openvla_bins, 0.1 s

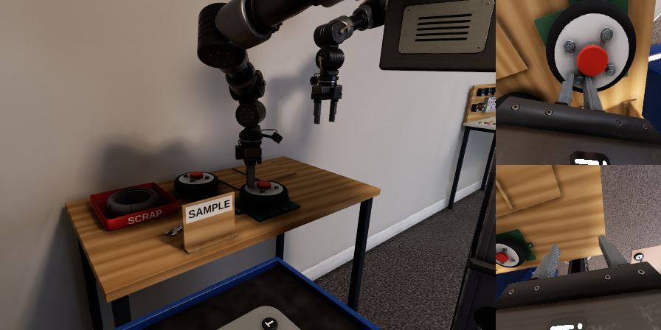R 277 -165 1145, -1 95 30, 80 -17 57, 70. L 8 53 959, -1 95 30, 13 30 -95, 19. Base. Camera 1255, 1 -95 -30

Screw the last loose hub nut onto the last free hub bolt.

128 128 128 128 128 128 163 128 128 128 128 152 136 22 128 128 128
